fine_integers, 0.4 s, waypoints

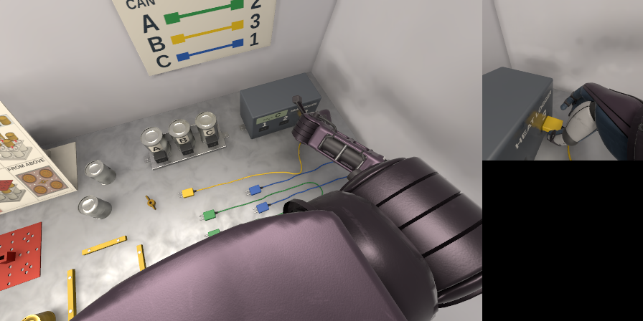R 398 -422 83, 56 -9 -82, -15 -99 1, 26, tips 13 12 105, 12 66 105, 5 36 62, -8 34 55, -19 34 49. Base. Head -26 65. Camera 105 -30 675, 38 -18 -91, -43 -90 0
39792,-42219,8337,29382,-2215,9229,2620,1250,1239,10482,1241,6604,10530,502,3634,6215,-847,3420,5511,-1851,3358,4907,0,0,0,-4487,11316

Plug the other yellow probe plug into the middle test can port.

38427,-53428,17067,29415,-2184,9213,2622,1252,1241,10486,1239,6581,10529,503,3637,6227,-849,3424,5492,-1835,3358,4909,-1,7,1,-4484,11314
